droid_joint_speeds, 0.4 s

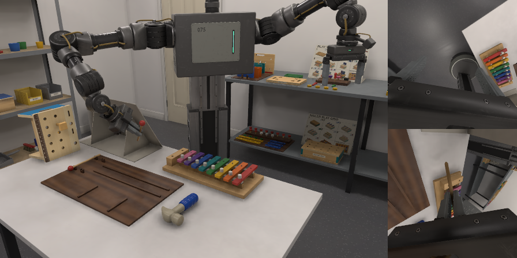R joints 85 76 -116 113 -53 31 68, 304 -357 180, -28 65 -71, -74 32 58, 7. L joints 129 38 -130 97 -72 28 143, 537 353 401, 0 0 -100, 0 -100 0, 110. Torso joints 816. Base. Camera 1507 -284 643, -93 12 -36, 14 99 -3

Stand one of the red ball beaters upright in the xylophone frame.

[-0.06, -0.15, -0.06, 0.16, 0.27, -0.05, -0.43, 1.00, 0.00, 0.00, 0.00, 0.00, 0.00, 0.00, 0.00, 0.00, 0.000, 0.000, 0.000, 0.000]
